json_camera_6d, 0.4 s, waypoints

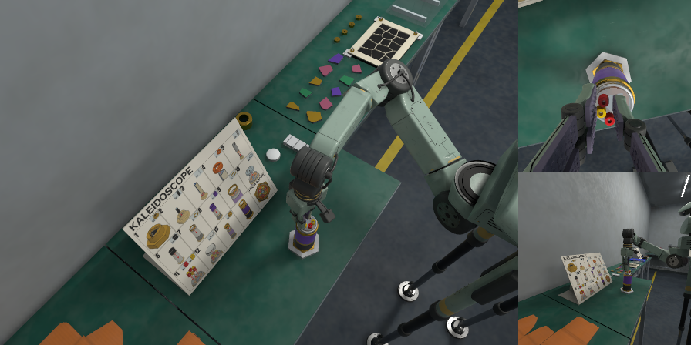R 115 116 994, 3 52 85, 79 -53 30, 17. Base. Camera 1088, -3 -52 -85
{"arm": {"position": [0.115, 0.116, 0.994], "rotation": [-0.607, -0.669, 0.428, 0.794, -0.530, 0.299], "gripper": 0.017}, "base": [0.000, 0.000, 0.000]}

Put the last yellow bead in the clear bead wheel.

{"arm": {"position": [0.113, 0.097, 0.962], "rotation": [-0.608, -0.669, 0.428, 0.794, -0.530, 0.299], "gripper": 0.017}, "base": [0.000, 0.000, 0.000]}
